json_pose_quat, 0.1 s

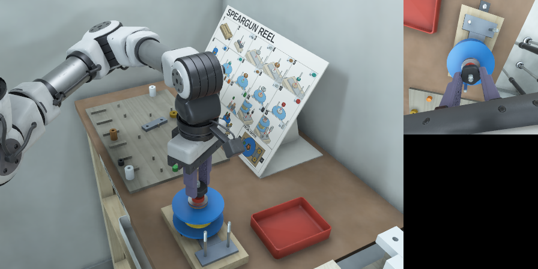R 536 -195 989, 0 0 -100, -96 -29 0, 31. Base. Camera 191 -638 1503, 51 64 -58, 78 -62 0
{"arm": {"position": [0.536, -0.195, 0.989], "rotation": [0.000, 0.803, -0.596, -0.002], "gripper": 0.031}, "base": [0.000, 0.000, 0.000]}

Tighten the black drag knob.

{"arm": {"position": [0.536, -0.197, 0.989], "gripper": 0.046}}
